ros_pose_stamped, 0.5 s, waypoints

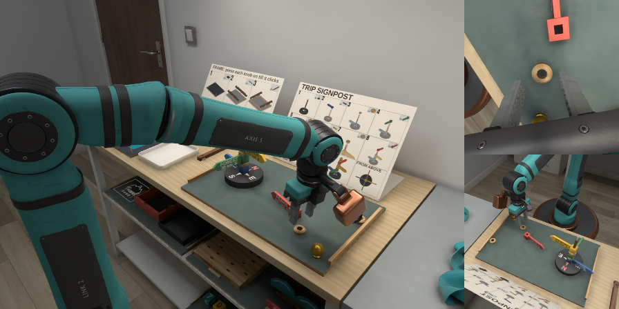R 559 -27 70, 0 14 -99, 100 -1 0, 45. Camera 39 -519 624, 47 75 -47, 83 -55 -3
pose: {position: {x: 0.5590, y: -0.0265, z: 0.0697}, orientation: {x: -0.710, y: -0.700, z: -0.051, w: 0.051}}
gripper: {position: 0.0450}

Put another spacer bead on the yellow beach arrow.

pose: {position: {x: 0.5587, y: -0.0276, z: 0.0467}, orientation: {x: -0.710, y: -0.700, z: -0.049, w: 0.049}}
